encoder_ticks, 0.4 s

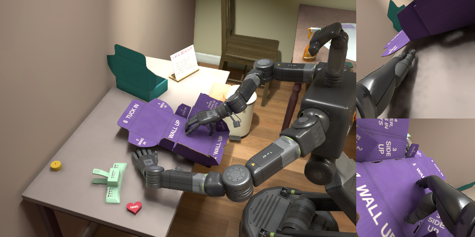R joints 87 -3 -92 91 30 -64 60, 492 216 822, 28 9 -95, 69 67 27, 96, tips 14 -10 122, 21 106 124, 4 106 125, -13 107 121, -28 103 103. L joints 67 67 -70 57 145 -48 -84, 586 482 760, 30 -20 -93, -71 61 -35, 30, tips 55 -104 74, 27 -144 97, 4 -153 102, -17 -145 97, -40 -123 85. Torso joints 187. Base. Camera -34 1243 1861, 41 -65 -64, -84 -54 2
3043,2017,1005,3079,2388,1324,2733,96,14,-10,122,21,106,124,4,106,125,-13,107,121,-28,103,103,2809,2810,1251,2700,3698,1501,1090,30,55,-104,74,27,-144,97,4,-153,102,-17,-145,97,-40,-123,85,187,0,0,2048

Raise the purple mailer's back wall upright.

3036,2012,1006,3047,2432,1339,2710,96,19,-8,123,21,106,124,4,105,126,-13,107,121,-28,105,102,2845,2759,1254,2675,3657,1474,1108,30,56,-104,74,27,-144,97,5,-153,102,-17,-145,97,-40,-123,85,186,0,0,2048
